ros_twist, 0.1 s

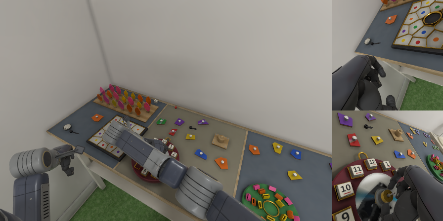R 477 96 815, 1 -3 -100, 34 -94 3, 18, tips 16 24 106, 19 69 108, 6 45 64, -10 42 57, -22 41 52. L 384 413 839, 0 0 -100, -86 -50 0, 25, tips 16 -19 106, 16 -75 107, 6 -44 74, -10 -40 66, -21 -39 60. Base. Camera 116 -11 1413, 74 12 -66, 14 -99 -2

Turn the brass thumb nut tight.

right_twist: {linear: {x: 0.000, y: 0.000, z: 0.000}, angular: {x: 0.02, y: -0.01, z: 0.48}}
right_gripper: {position: 0.018}
right_thumb: {thumb_x: 0.000, thumb_y: 0.000, thumb_z: 0.000}
right_index: {index_x: 0.000, index_y: 0.000, index_z: 0.000}
right_middle: {middle_x: 0.000, middle_y: -0.001, middle_z: 0.015}
right_ring: {ring_x: 0.000, ring_y: 0.003, ring_z: 0.014}
right_little: {little_x: 0.004, little_y: -0.006, little_z: 0.021}
left_twist: {linear: {x: 0.000, y: 0.000, z: 0.000}, angular: {x: 0.00, y: 0.00, z: 0.00}}
left_gripper: {position: 0.025}
left_thumb: {thumb_x: 0.000, thumb_y: 0.000, thumb_z: 0.000}
left_index: {index_x: 0.000, index_y: 0.000, index_z: 0.000}
left_middle: {middle_x: 0.000, middle_y: 0.000, middle_z: 0.000}
left_ring: {ring_x: 0.000, ring_y: 0.000, ring_z: 0.000}
left_little: {little_x: 0.000, little_y: 0.000, little_z: 0.000}
cmd_vel: {linear: {x: 0.000, y: 0.000}, angular: {z: 0.00}}
